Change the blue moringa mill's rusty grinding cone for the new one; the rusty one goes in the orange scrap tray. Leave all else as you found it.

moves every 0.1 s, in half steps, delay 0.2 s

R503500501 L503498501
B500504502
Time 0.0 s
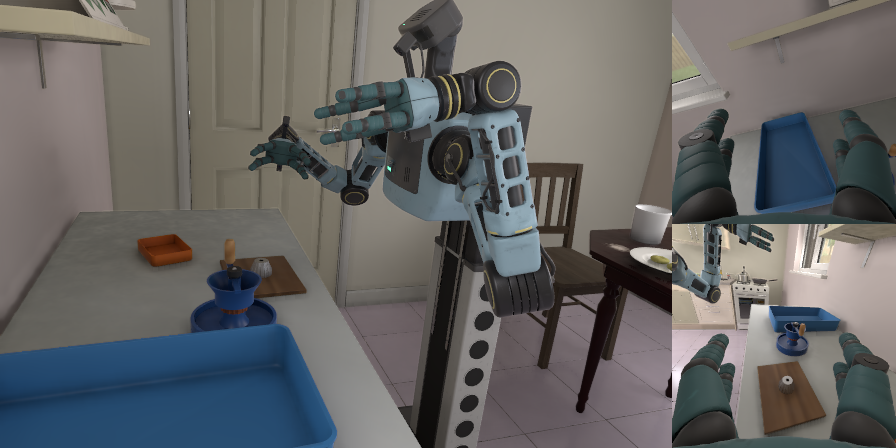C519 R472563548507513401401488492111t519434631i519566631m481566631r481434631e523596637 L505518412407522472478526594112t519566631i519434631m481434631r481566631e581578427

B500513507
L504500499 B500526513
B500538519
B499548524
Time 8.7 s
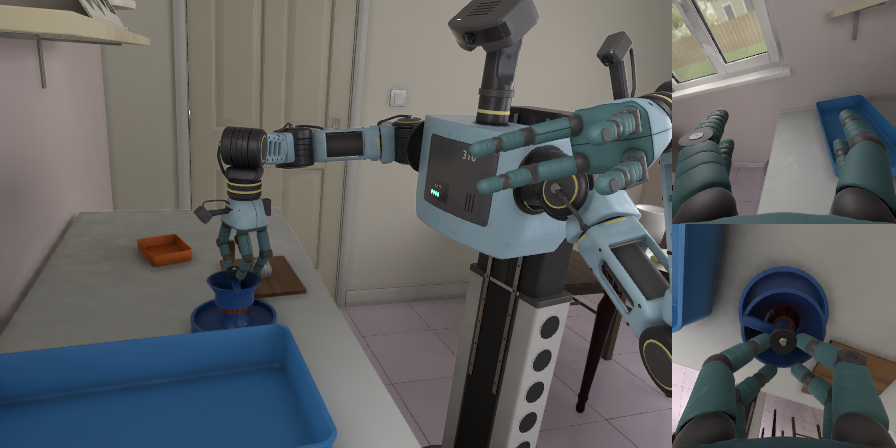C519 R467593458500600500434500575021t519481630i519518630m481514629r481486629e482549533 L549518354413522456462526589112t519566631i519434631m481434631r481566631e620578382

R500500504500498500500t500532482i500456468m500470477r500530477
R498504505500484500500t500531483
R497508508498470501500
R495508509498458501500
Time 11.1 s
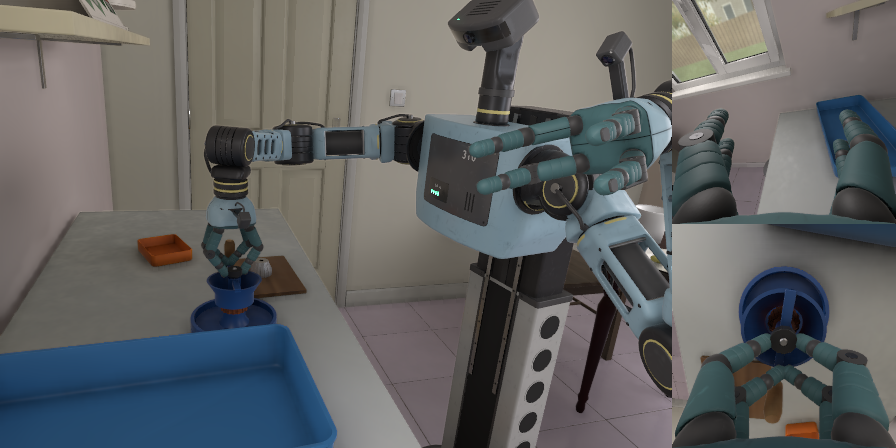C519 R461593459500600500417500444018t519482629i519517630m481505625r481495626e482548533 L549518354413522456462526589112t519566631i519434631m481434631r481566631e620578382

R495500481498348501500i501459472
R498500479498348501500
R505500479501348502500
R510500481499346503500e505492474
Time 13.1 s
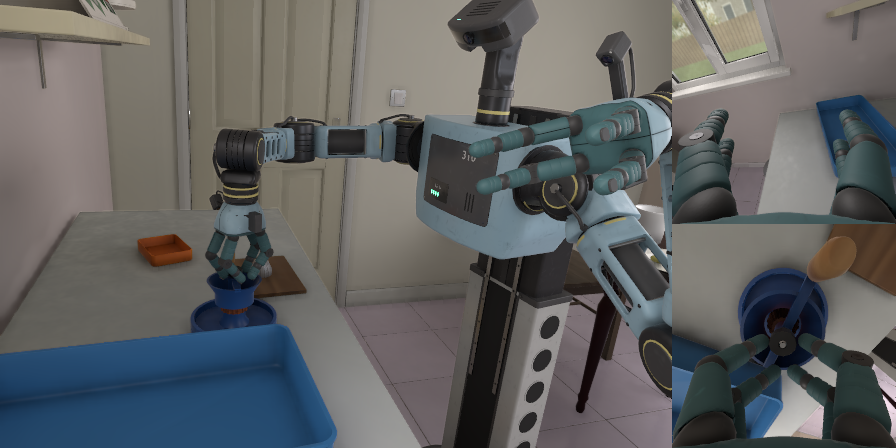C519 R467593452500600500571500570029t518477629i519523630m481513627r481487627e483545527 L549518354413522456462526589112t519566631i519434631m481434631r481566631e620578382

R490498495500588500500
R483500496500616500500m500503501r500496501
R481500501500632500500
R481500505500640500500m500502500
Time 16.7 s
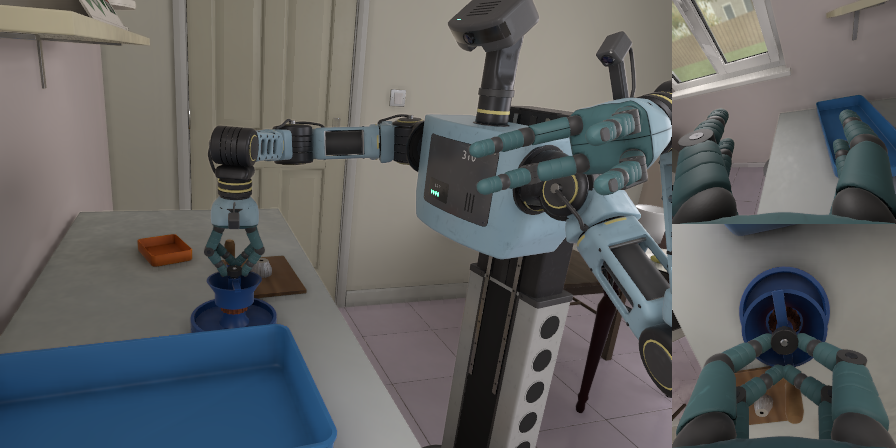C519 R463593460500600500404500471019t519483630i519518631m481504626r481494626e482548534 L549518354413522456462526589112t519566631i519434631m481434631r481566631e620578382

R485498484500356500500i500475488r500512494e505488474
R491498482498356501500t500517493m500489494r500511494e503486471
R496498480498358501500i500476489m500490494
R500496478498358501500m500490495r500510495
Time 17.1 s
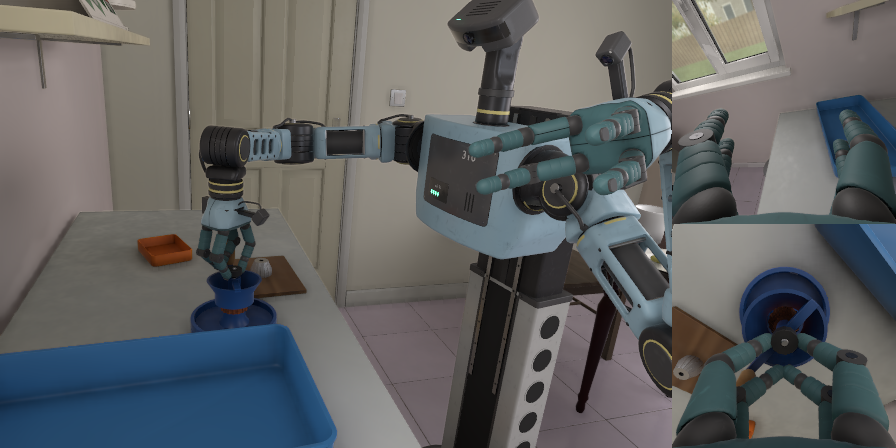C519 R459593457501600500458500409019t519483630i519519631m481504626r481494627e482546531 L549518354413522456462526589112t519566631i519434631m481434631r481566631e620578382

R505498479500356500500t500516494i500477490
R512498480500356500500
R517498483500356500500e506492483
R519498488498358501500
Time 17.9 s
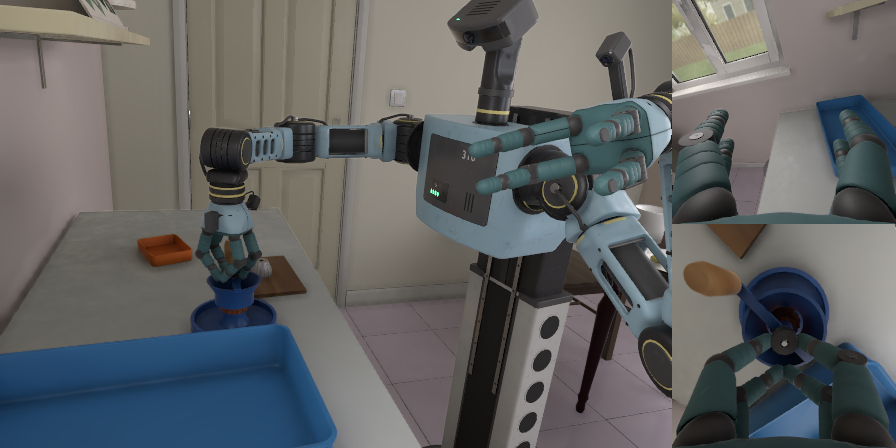C519 R462593450500600500595500469020t519483631i519519631m481505626r481494627e484544524 L549518354413522456462526589112t519566631i519434631m481434631r481566631e620578383

R523498510500366500500t500508498i500488496m500495498r500505498
R518498514500386500500t500501500i500501500m500499500r500501500
R513498512500418500500t500498500i500502500m500502500r500498500
R508498510500454500500t500496499i500504500m500504500r500496500
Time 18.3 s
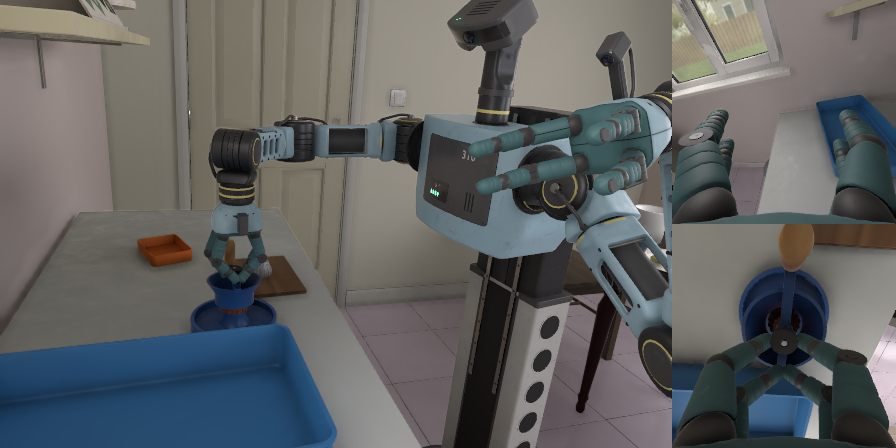C519 R466593451500600500587500549020t519482631i519519631m481505627r481493627e483544525 L549518354413522456462526589112t519566631i519434631m481434631r481566631e620578382

Rt500494499i500507500m500512501r500490501
Rt500493500m500514503r500487503
Rt500496500i500503500m500514503r500488503
Rt500499500r500491502
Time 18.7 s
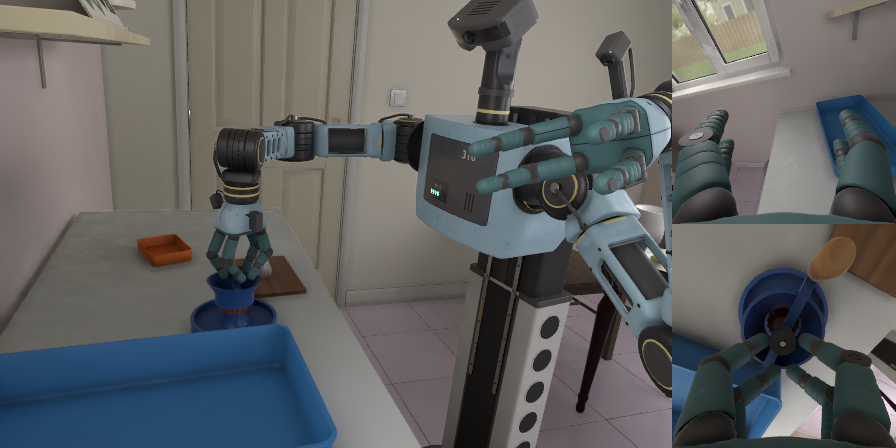C519 R467592452500600500570500571031t519476631i519524631m481512628r481487628e483544527 L549518355413522456462526589112t519566631i519434631m481434631r481566631e620578383

R499500503500506500500t500501500i500499500m500506501
R496500500500534500500m500504501r500497501
R490500497498570501500r500498501
R485498495498606501500
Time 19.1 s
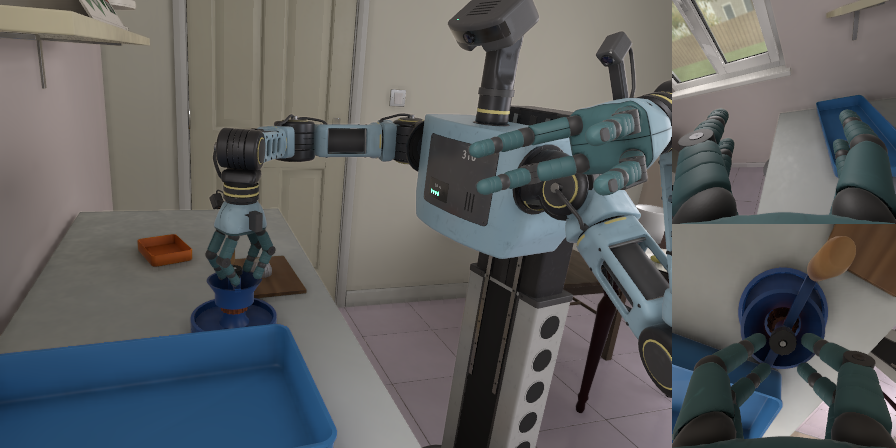C519 R467593452500600500572500570035t519474631i519526631m481523630r481477630e483544527 L549518354413522456462526589112t519566631i519434631m481434631r481566631e620578383

R480498499500628500500e503496492
R480498504500640500500
R480500508500644500500
R483498511500644500500
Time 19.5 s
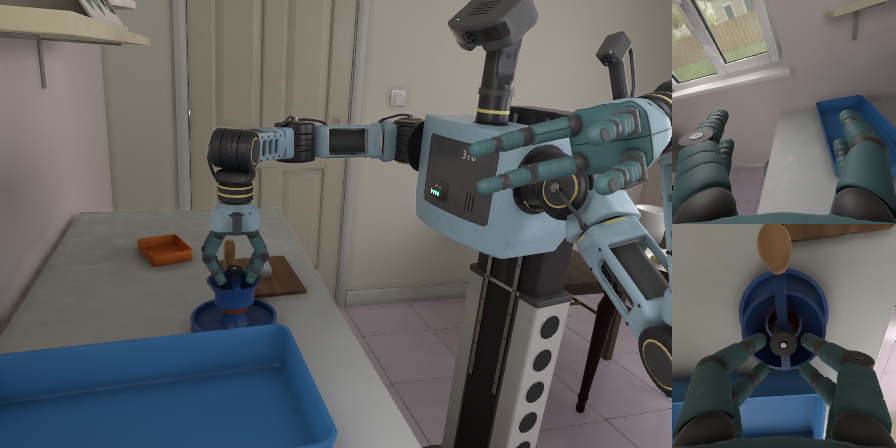C519 R464593451500600500599500516034t519474631i519525631m481525631r481475631e483545525 L549518354413522456462526589112t519566631i519434631m481434631r481566631e620578383

R484498513500644500500
R487500516500646500500e498500505
R488500518500646500500e498500512
R493500520500646500500e497502514
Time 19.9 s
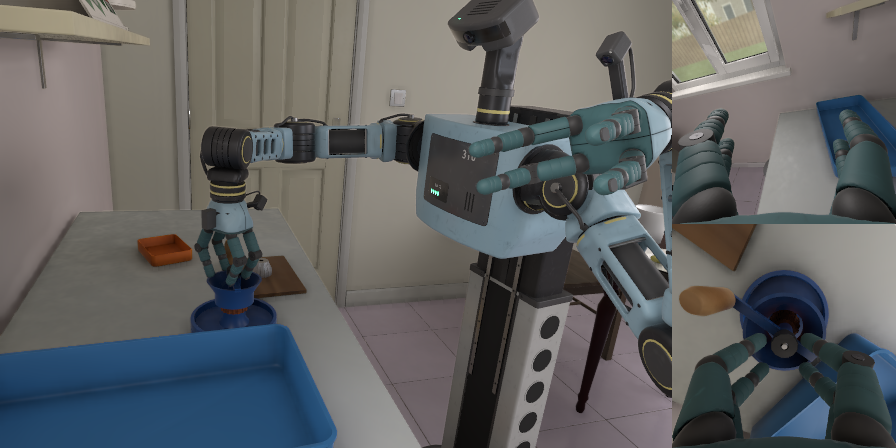C519 R461592452500600500577500436034t519474631i519525631m481525631r481475631e483545525 L549518354413522456462526589112t519566631i519434631m481434631r481566631e620578383

R498498522500644500500e497502519
R502500523499644498500
R504498522499644498500
R508500520500646500500
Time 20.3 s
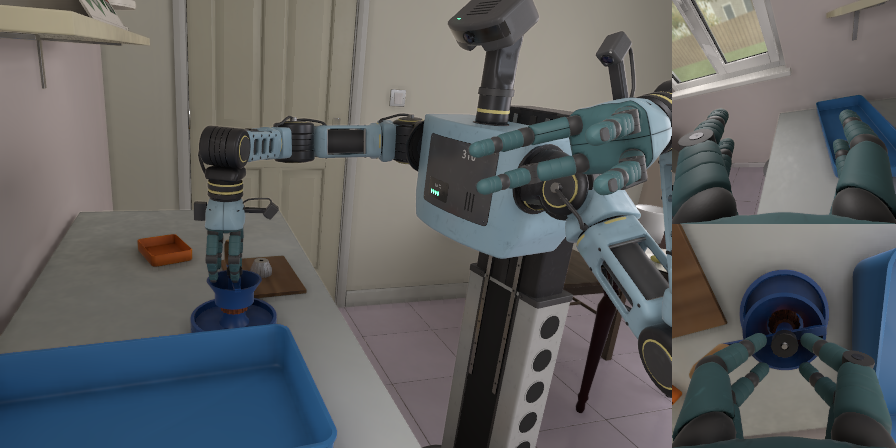C519 R460593455500600500501500400034t519474631i519525631m481525631r481475631e483545528 L549518354413522456462526589112t519566631i519434631m481434631r481566631e620578383

R512498519500646500500
R515500516500646500500e498506516
R518498512500644500500e499506513
R519498510500644500500e499506509
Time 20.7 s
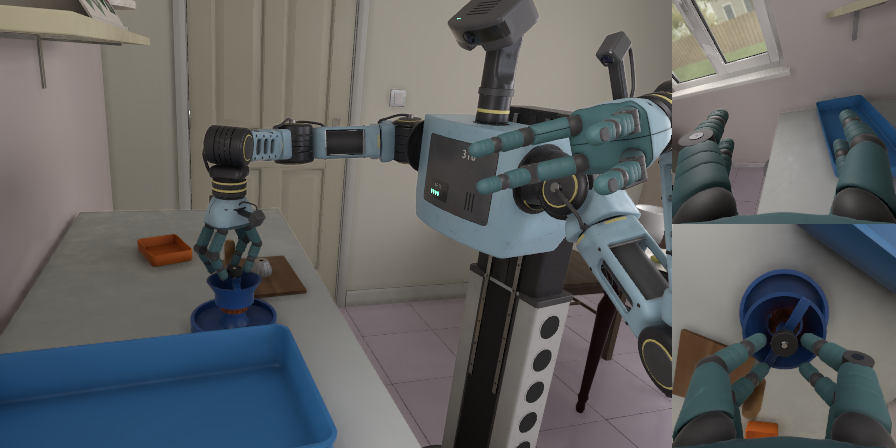C519 R461593458500600500425500434034t519474631i519525631m481525631r481475631e482547531 L549518354413522456462526589112t519566631i519434631m481434631r481566631e620578383

R521498505499644498500e500506504
R522500500499646498500e501506502
R521500498499646498500e500506496
R521500494500646500500e502510488
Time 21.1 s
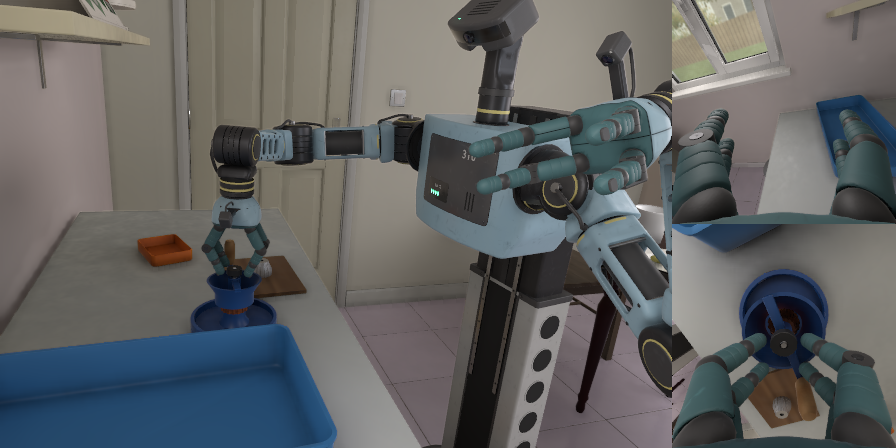C519 R464592459500600500401500513034t519474631i519525631m481525631r481475631e482548533 L549518354413522456462526589112t519566631i519434631m481434631r481566631e620578383

R519498493500640500500t500505500i500495500m500495500r500505500e503508490
R514498492500610500500t500510500i500490500m500490500e503504490
R509500494500572500500t500504500i500495500m500496500r500505500
R503500501500520500500t500502500i500495500m500496500r500505500
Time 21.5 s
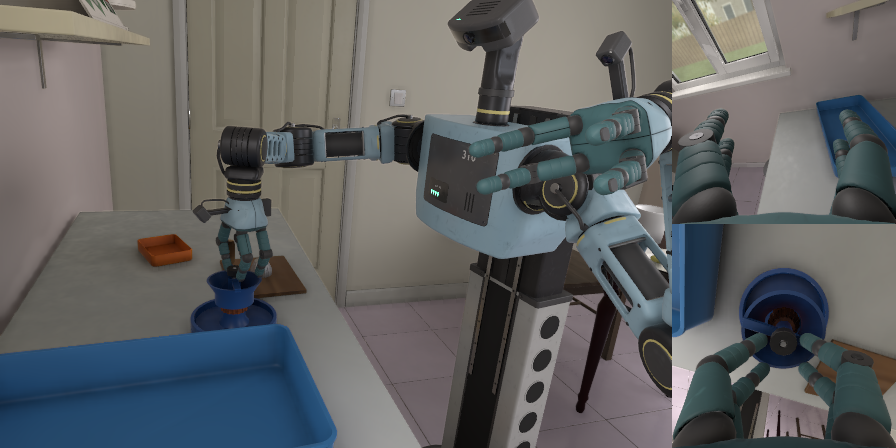C519 R468592458500600500444500583030t519477631i519523631m481523631r481477631e482549533 L549518354413522456462526589112t519566631i519434631m481434631r481566631e620578382

R498500507500474500500t500498500i500501500m500497500r500505500
R494500513500424500500t500512496i500483494m500484494r500516494
R490500517500388500500t500523490i500468483m500469483r500530483
R486498518500366500500t500531484i500458472m500462473r500538473
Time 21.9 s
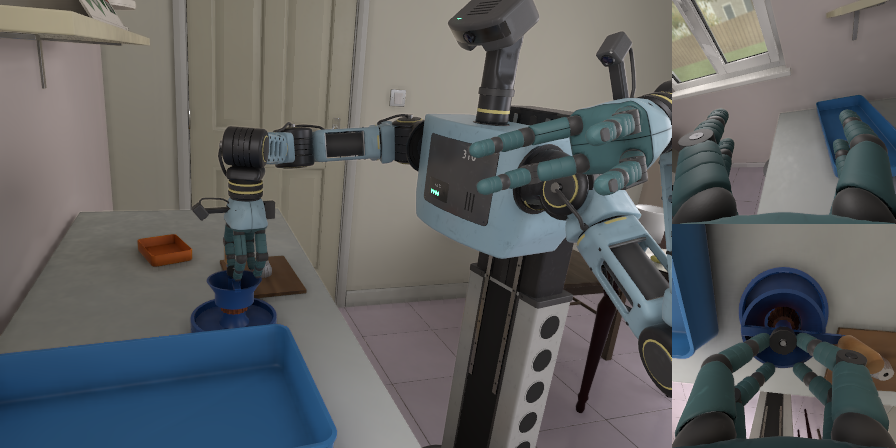C519 R468593457500600500452500588024t519479631i519520631m481517631r481483631e482549532 L549518354413522456462526589112t519566631i519434631m481434631r481566631e620578383

R481498516500358500500t499528486i500461475m500474482r500525482e498490512
R478498511500356500500t499526487i500462476m500476484r500523484e499488503
R477498507500354500500t499525488i500463478m500478486r500522486e500486500
R477498502498354501500t500524489i500464479m500479487r500521487
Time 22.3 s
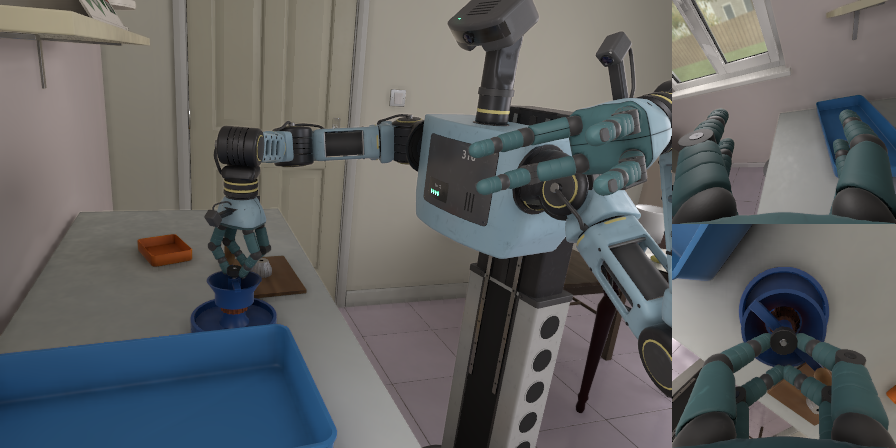C519 R465593459500600500404500529019t519482630i519517630m481504626r481495626e482549534 L549518354413522456462526589112t519566631i519434631m481434631r481566631e620578383

R477498496498354501500i500465480m500480488r500520488
R480498493498354501500t500523490i500466481m500481488r500519488
R484498487500354500500t500522490i500467482m500482489r500519489
R487498484500354500500r500518489e505488470
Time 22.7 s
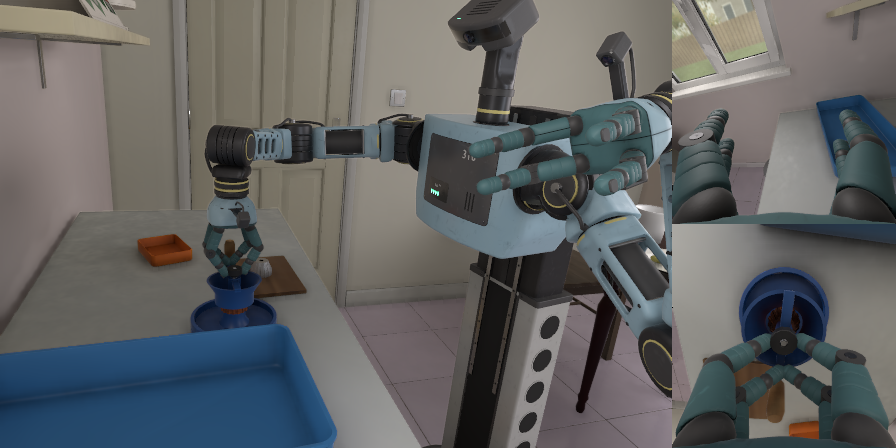C519 R461593459500600500415500447019t519482630i519518631m481504626r481494626e482547533 L549518354413522456462526589112t519566631i519434631m481434631r481566631e620578383

R491498482500354500500t500521491i500468483m500483490r500517490
R496496480498354501500t500520491
R503496480499354503500m500484490
R507496480499354503500
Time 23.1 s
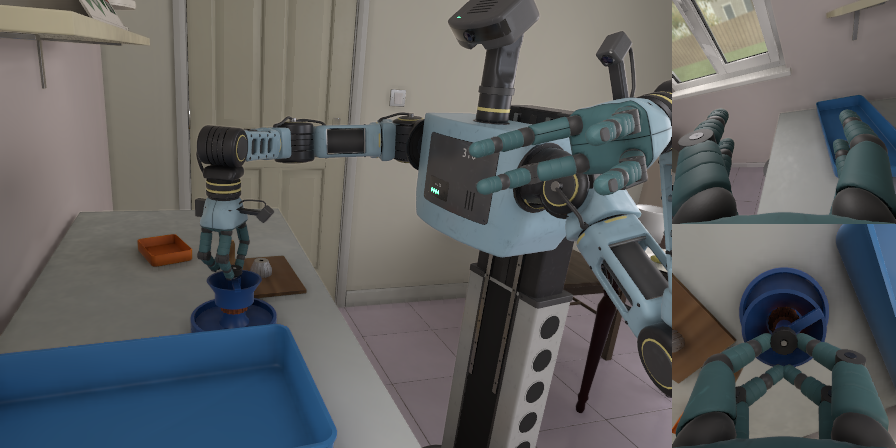C519 R459593456501600500486500401019t519483630i519518631m481505626r481494626e483546529 L549518354413522456462526589112t519566631i519434631m481434631r481566631e620578383

R512498482498354501500
R516498485500354500500t500520492i500469484m500484491r500516491e505490485
R520498490500354500500
R523496493500356500500
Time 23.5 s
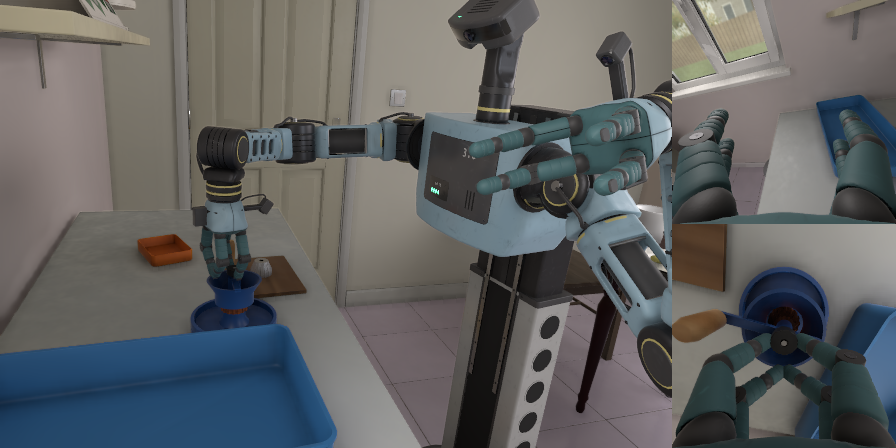C519 R460593452500600500566499425019t519482630i519518631m481505626r481494626e484545525 L549518354413522456462526589112t519566631i519434631m481434631r481566631e620578383

R525498499498354501500
R526498505498354501500t499519492i500470484m500485491r500515491
R523498510498358501500t500514495i500477490m500489494r500511494e496496512
R520498512500374500500t500505498i500492497m500496498r500504498
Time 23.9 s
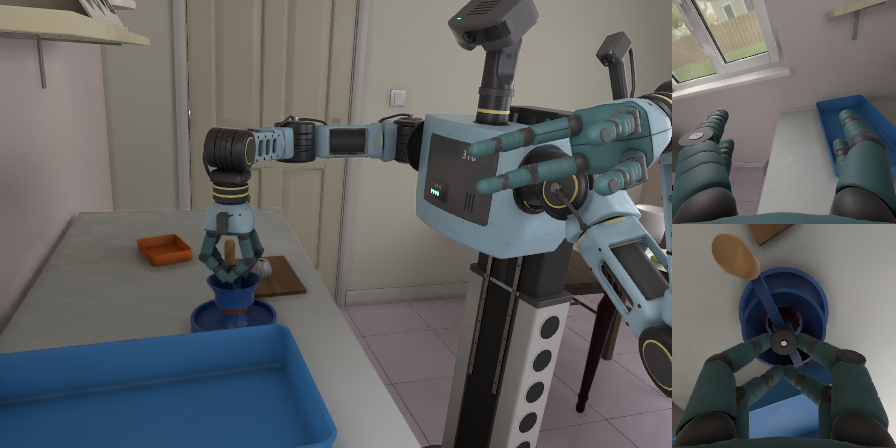C519 R464592450500600500600500501019t519483630i519518631m481505626r481494626e484544524 L549518354413522456462526589112t519566631i519434631m481434631r481566631e620578383

R516498513500398500500t501499500i500501500m500501500r500499500
R509498512500436500500t500497500i500503500m500503500r500497500
R505498507500468500500t500496500i500505500m500505500r500495500
Rt500493500i500507500m500513502r500488502
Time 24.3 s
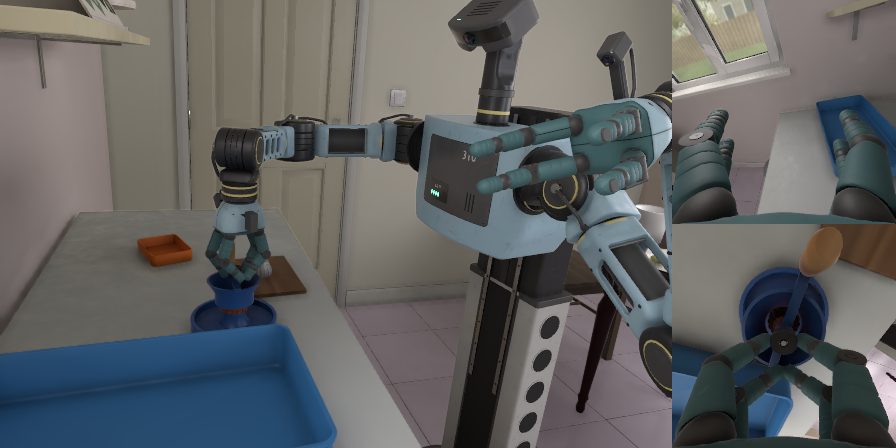C519 R467592451500600500575500566023t519480631i519519631m481506627r481492627e483544526 L549518354413522456462526589112t519566631i519434631m481434631r481566631e620578382

Rt500494500i500505500m500515503r500487503
Rt500498500i500502500m500513503r500488503
Rm500509502r500492502
R499500503500520500500m500505502r500495502
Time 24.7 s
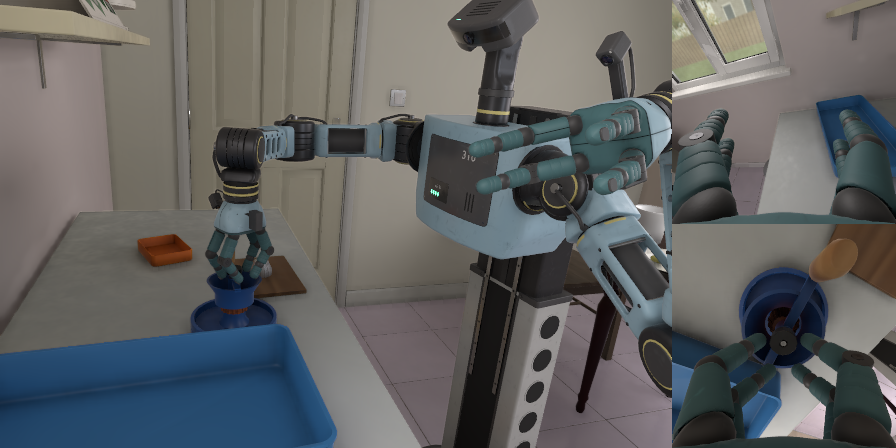C519 R467592452500600500569500572035t519474631i519525631m481518629r481481629e483544527 L549518354413522456462526589112t519566631i519434631m481434631r481566631e620578382

R494500500500552500500
R488500496500588500500
R483498496500616500500e504498488
R480498499500632500500e503496492
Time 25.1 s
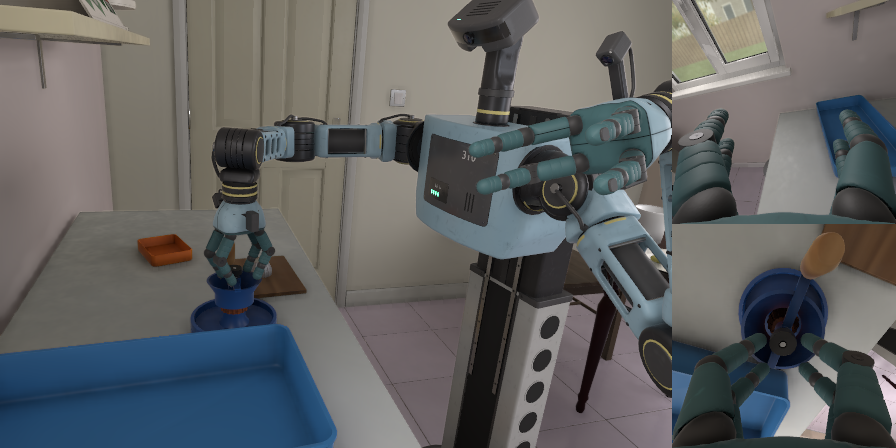C519 R466592451500600500581500559035t519475631i519525631m481525631r481475631e483544526 L549518355413522456462526589112t519566631i519434631m481434631r481566631e620578382

R481498505500640500500e501496497
R482498509500642500500
R484500513500644500500
R484498515500642500500
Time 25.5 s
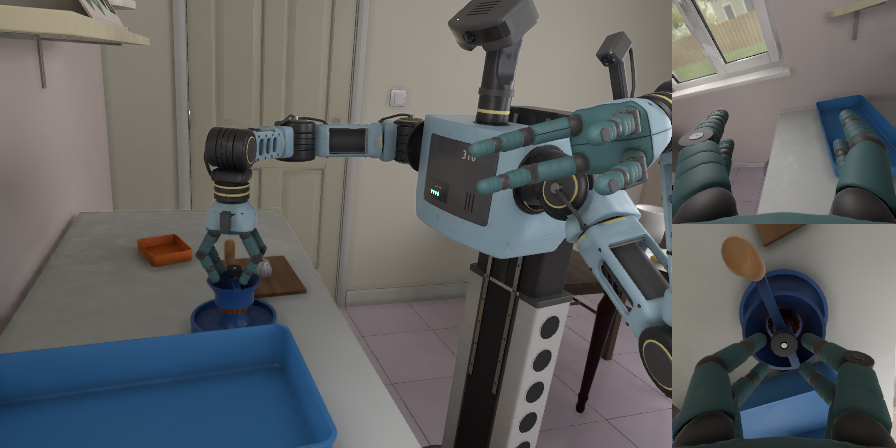C519 R463592451500600500599500486034t519475631i519525631m481525631r481475631e483544525 L549518354413522456462526589112t519566631i519434631m481434631r481566631e620578382

R487500516500642500500
R490498519500642500500e497502508
R495500519500642500500e497500514
R498498522500642500500e496500517
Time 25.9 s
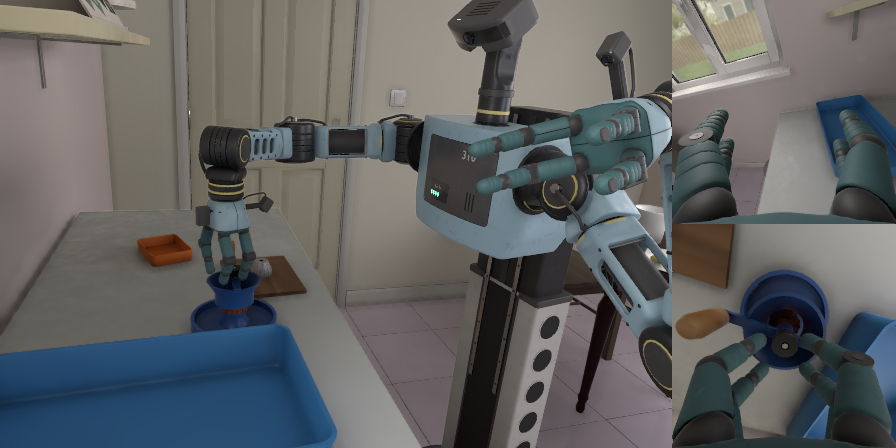C519 R460592453500600500555500417034t519475631i519525631m481525631r481475631e483545526 L549518354413522456462526589112t519566631i519434631m481434631r481566631e620578382

R502500523500642500500e496504517
R506500521499644498500e496504517
R510500520499644498500e497510514
R512498519499644498500e497510514
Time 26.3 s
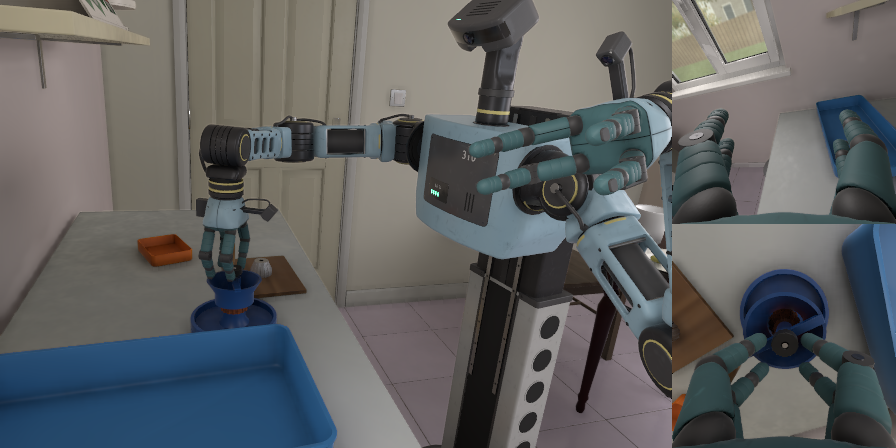C519 R460592456500600500474500403034t519475631i519525631m481525631r481475631e482545529 L549518354413522456462526589112t519566631i519434631m481434631r481566631e620578382

R515498516500642500500e498510512
R518500512500642500500e498506512
R520500507500642500500
R521500505500642500500
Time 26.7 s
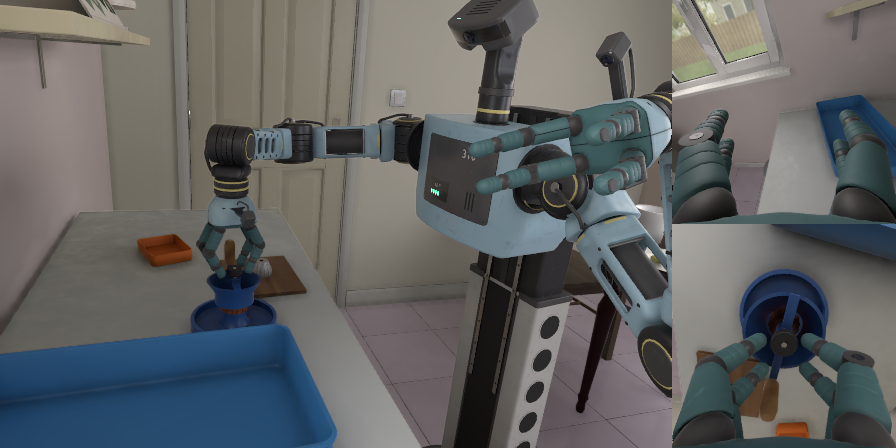C519 R462592458500600500416500446034t519475631i519525631m481525631r481475631e482547532 L549518355413522456462526589112t519566631i519434631m481434631r481566631e620578383

R522498502500642500500
R521498498499642498500
R521498494499642498500e502504493
R517500493500624500500t499510501i500490500m500495500r500505500
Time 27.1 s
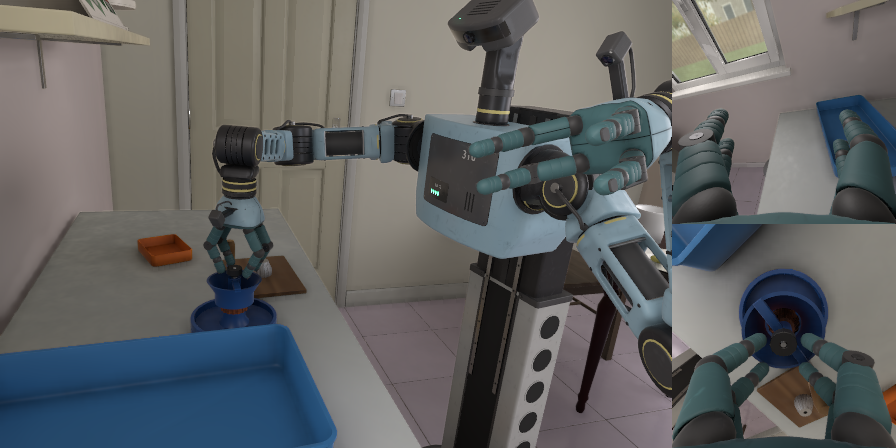C519 R465592459500600500407500537034t519475631i519525631m481525631r481475631e482548533 L549518354413522456462526589112t519566631i519434631m481434631r481566631e620578383

R512500493500592500500
R506500498500546500500t500505500i500495500m500495500r500506500
R500498504500498500500t500499499i500500499m500495500r500506500
R495500510500450500500i500500499m500495500r500505500
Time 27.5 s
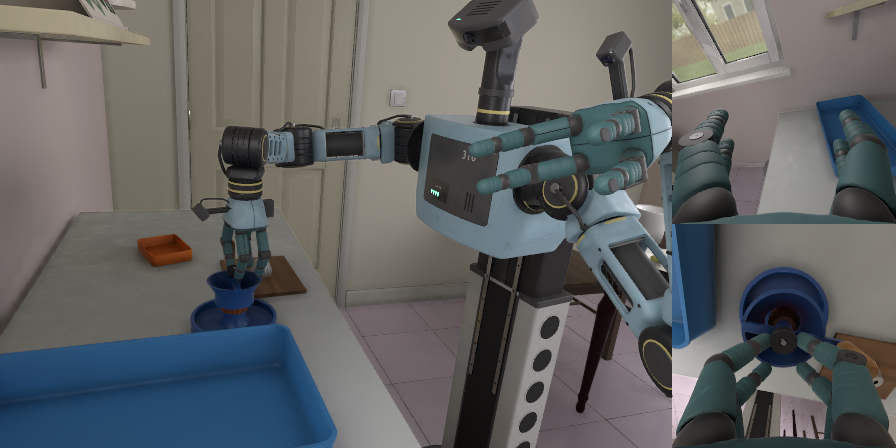C519 R468592457500600500450500587022t518481632i519520632m481521631r481478631e482549532 L549518354413522456462526589112t519566631i519434631m481434631r481566631e620578382

R491500516500406500500t500513496i500484495m500486495r500513495
R486498518500378500500t500523491i500469486m500473486r500526486
R482498516500362500500t500531484i500459474m500464475r500536475e498486512
R479498513500358500500t500529485i500461475m500475482r500525482
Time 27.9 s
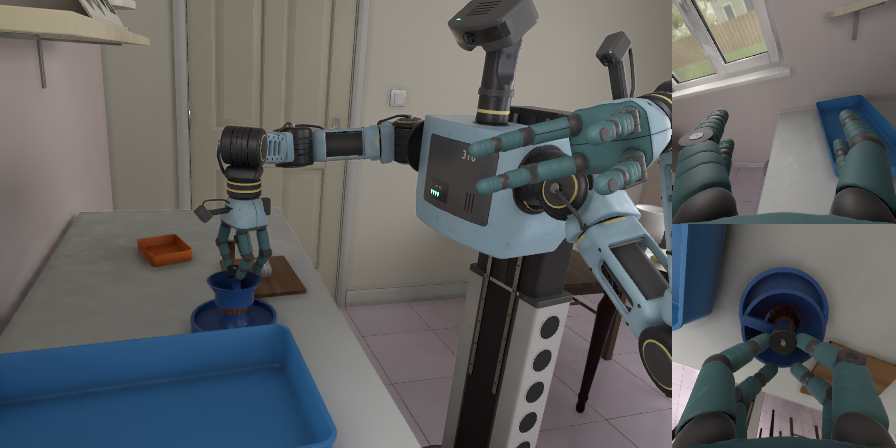C519 R467592458500600500426500567020t519481631i519518631m481512629r481488629e482549533 L549518354413522456462526589112t519566631i519434631m481434631r481566631e620578382

R477498507498358501500t500526488i500464479m500481488r500520488
R477498502498358501500t500524489i500466481m500483490r500518490
R478498498500358500500t500523490i500467483m500484491r500516491
R480498493500358500500t500522490i500468483m500485491r500515491
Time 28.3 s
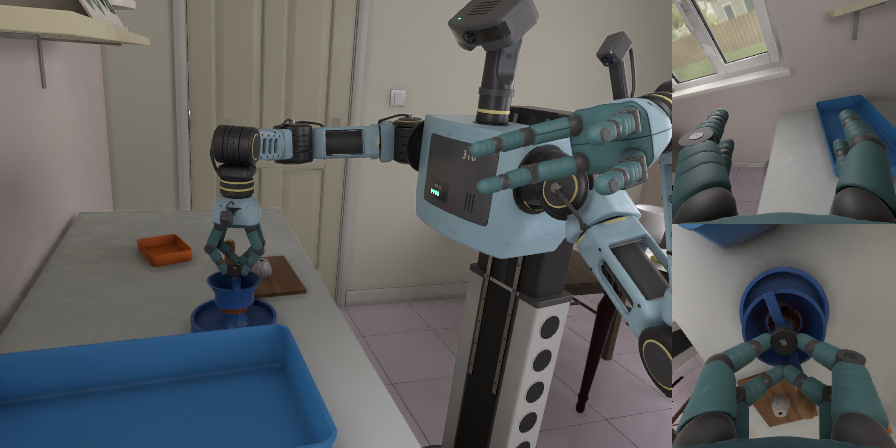C519 R463592460500600500400500490019t519483630i519518631m481505626r481495626e482547534 L549518354413522456462526589112t519566631i519434631m481434631r481566631e620578383

R482498488500358500500t500521491i500470484m500486492r500514492e504488477
R485498484498358501500t499520492i500470485m500487493r500513493e504486477
R489498483498356501500i500471486m500488493
R495498481498356501500r500512493
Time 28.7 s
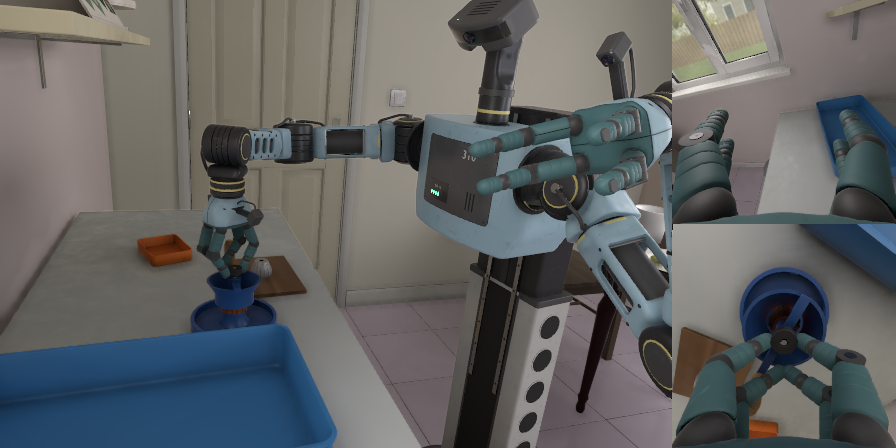C519 R460592458501600500441500419019t519483630i519518631m481505626r481495626e482546531 L549518354413522456462526589112t519566631i519434631m481434631r481566631e620578383

R501498480500358500500t500519492i500472486
R505498481501358502500t500518493i500472487m500489494r500511494
R510498481499358503500i500473487m500490494e505492481
R515496483498356501500m500490495r500510495e504490483
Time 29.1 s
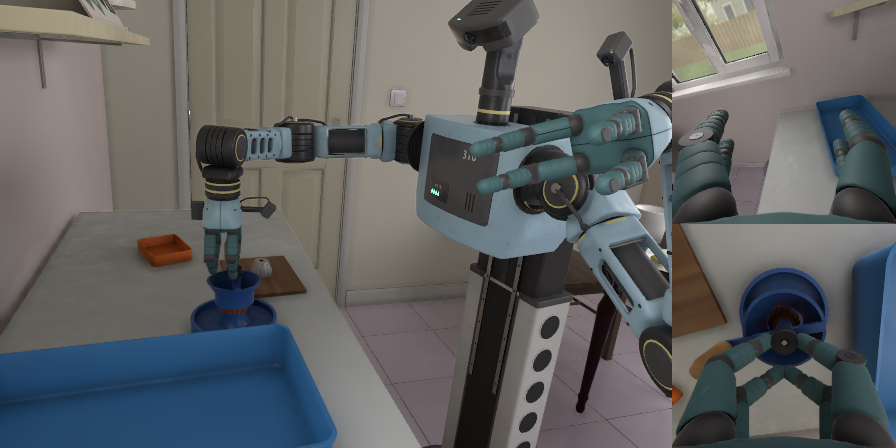C519 R459592454501600500521500402019t518483630i519518631m481505626r481494626e483545527 L549518354413522456462526589112t519566631i519434631m481434631r481566631e620578382

R519496488500356500500t500517493i500474488m500491495
R520496492500358500500r500509495
R524494495500358500500
R524494501498358501500
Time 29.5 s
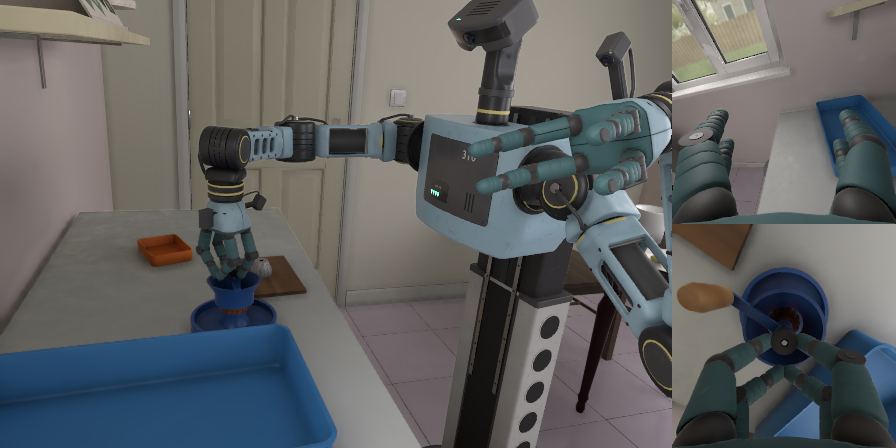C519 R461592451500600500587500451019t519483631i519518631m481506626r481494626e484544524 L549518354413522456462526589112t519566631i519434631m481434631r481566631e620578382

R524494508498356501500e497494508
R521494511500368500500e497492510
R518494512500386500500e497490510
R513494512500418500500e498494505
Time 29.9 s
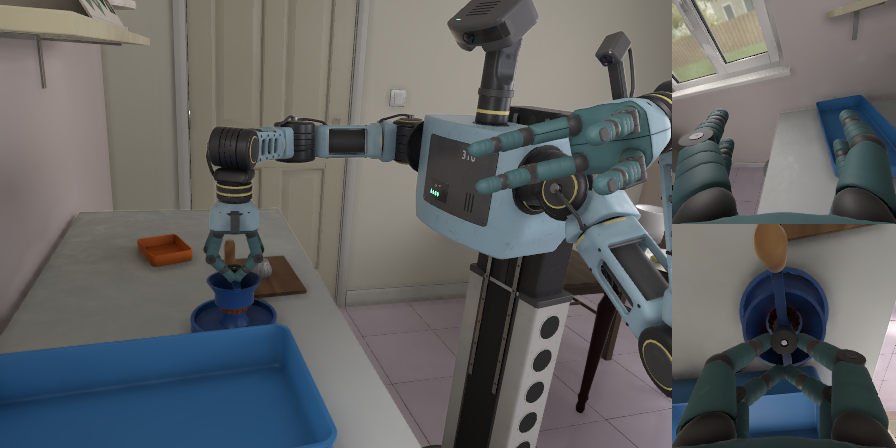C519 R465592450500600499595500532019t519483631i519518631m481506626r481494626e483544525 L549518354413522456462526589112t519566631i519434631m481434631r481566631e620578382

R508494510500452500500e500500504
hold
hold
hold
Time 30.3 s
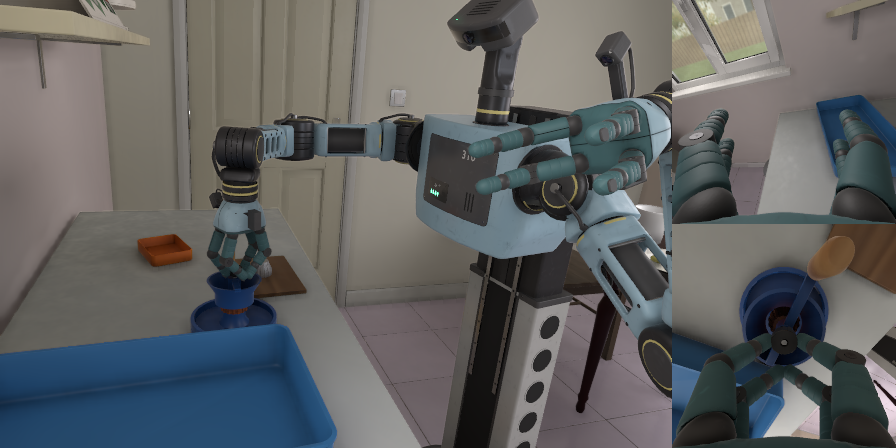C519 R467592451501600500571500571019t519482631i519518631m481506626r481494626e483543527 L549518354413522456462526589112t519566631i519434631m481434631r481566631e620578382

hold
R502496506501498502500t500513496i500480492m500494497r500507497
R500500504501502502500t500504499i500493498m500498499r500502499
R496500500501542502500t500499500i500501500m500501500r500499500
R488500496500592500500t500497499i500503500m500503500r500497500
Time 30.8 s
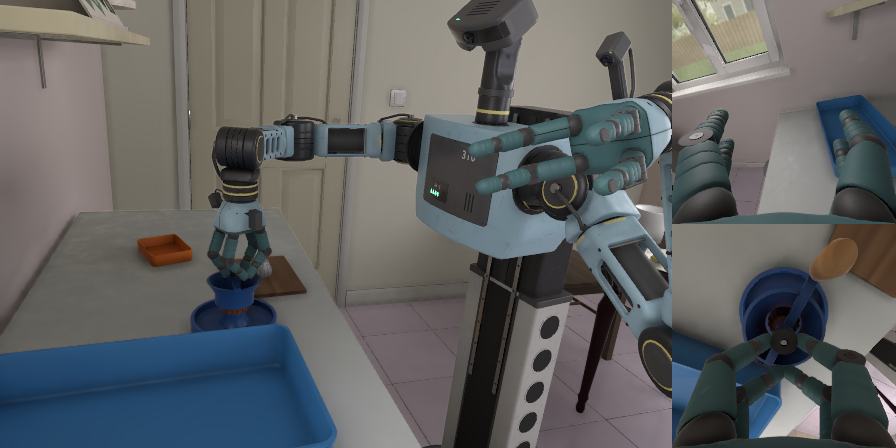C519 R467592452501600500569500572020t519482631i519518631m481506626r481494627e483544527 L549518354413522456462526589112t519566631i519434631m481434631r481566631e620578382

R481500497500630500500t500496499i500505499m500505500r500495500
R478500500500646500500t500493500i500507500m500512503r500488503e503500486
R478500504500650500500m500513504r500486504e502496493
R480498510500652500500t500498500i500502500m500512503r500488503e500496500
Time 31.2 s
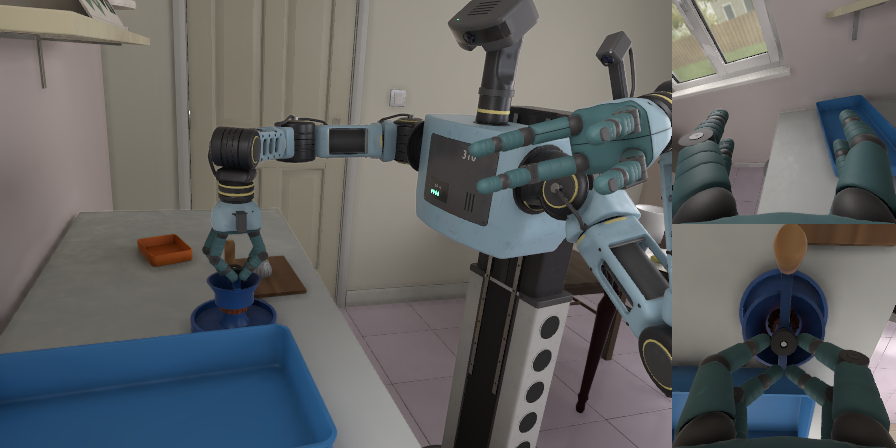C519 R465592451500600500596500527028t518478630i519522631m481510627r481490627e483544525 L549518355413522456462526589112t519566631i519434631m481434631r481566631e620578382

R484498513500652500500m500508502r500492502e499498503
R485498517500652500500t500501500m500505501r500495501
R488498518500652500500m500503501
R491500521500652500500
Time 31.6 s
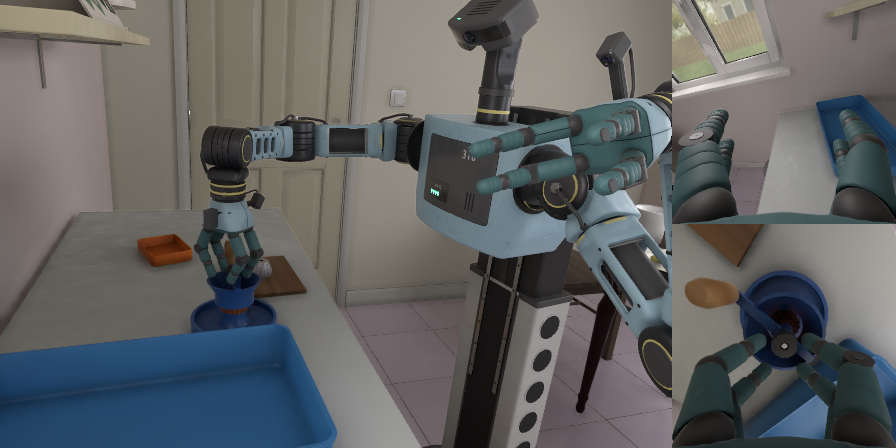C519 R462592452500600500581500442035t518474631i519526631m481523630r481477631e483544525 L549518354413522456462526589112t519566631i519434631m481434631r481566631e620578383

R495500521500652500500
R501500523500650500500m500501500e496506517
R505498524500652500500e495500521
R509498522500652500500
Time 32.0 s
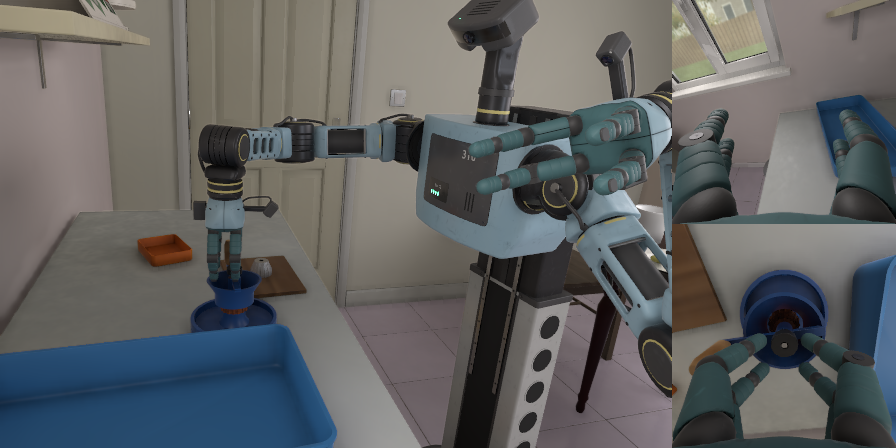C519 R460592455500600500505500400035t518475631i519526631m481525631r481475631e483545528 L549518354413522456462526589112t519566631i519434631m481434631r481566631e620578383

R512500519500652500500
R515500516499652498500
R518500512499652498500
R521498509499652498500e498506507
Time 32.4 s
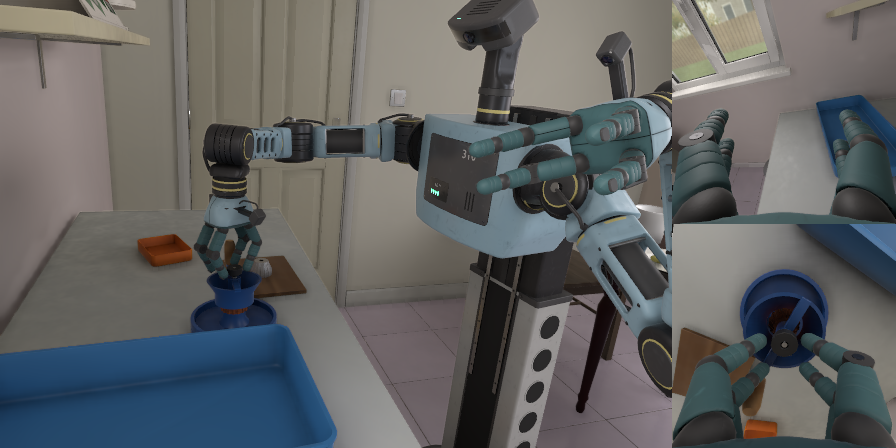C519 R461592458500600500425500434035t518475631i519526631m481525631r481475631e482546531 L549518355413522456462526589112t519566631i519434631m481434631r481566631e620578383

R522498506500652500500e499504503
R522498502500652500500e500504500
R523500498500652500500e501506497
R521500494500646500500t500505500i500494500m500494500r500505500
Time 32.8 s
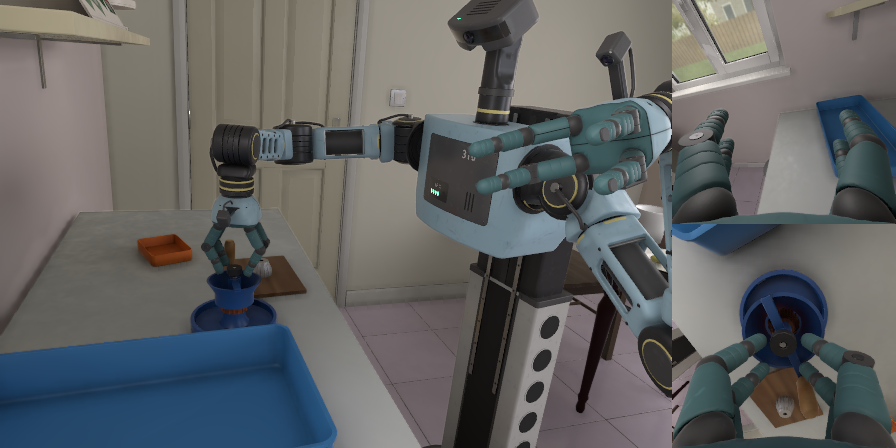C519 R464592459500600500401500517035t518475631i519526631m481525631r481475631e482547533 L549518354413522456462526589112t519566631i519434631m481434631r481566631e620578383

R517500493500614500500t500510500i500490500m500490500
R511498496500574500500t500504500i500495500m500495500
R504498500500520500500t500502500i500495500m500495500r500505500
R498498507500474500500t500499500i500501500m500497500r500505500
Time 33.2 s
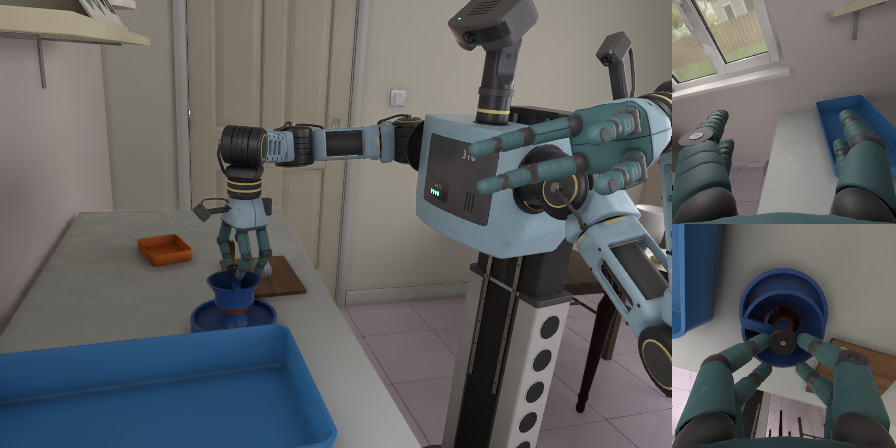C519 R468592458500600500442500582023t518480631i519520631m481519631r481479631e482549533 L549518354413522456462526589112t519566631i519434631m481434631r481566631e620578383

R492500514500422500500t500505499i500492498m500493498r500507498
R488500518500384500500t500517493i500474489m500477489r500522490e497494510
R481500516500360500500t500527486i500461476m500465477r500534478e497488510
R477498513500352500500t500527486i500461475m500470479r500530480
